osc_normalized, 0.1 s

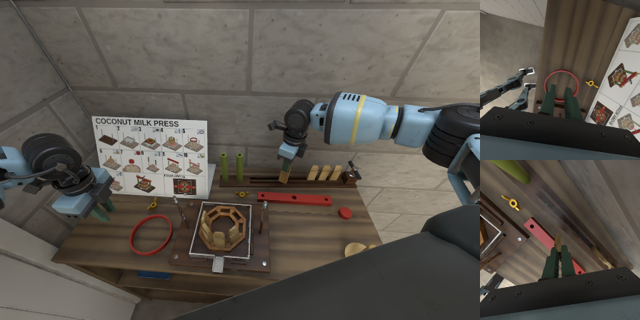R 526 -303 140, 0 0 -100, 66 -75 0, 7. L 479 252 171, -1 2 -100, 94 -35 -2, 18. Base. Head -16 45. Camera 145 -22 617, 68 -19 -71, -27 -96 0

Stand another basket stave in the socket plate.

[-0.033, 0.148, 0.014, -0.004, -0.001, -0.249, 1.00, 0.000, 0.000, 0.000, 0.000, 0.000, 0.000, 0.68, 0.000, 0.000, 0.000, 0.000, 0.000]
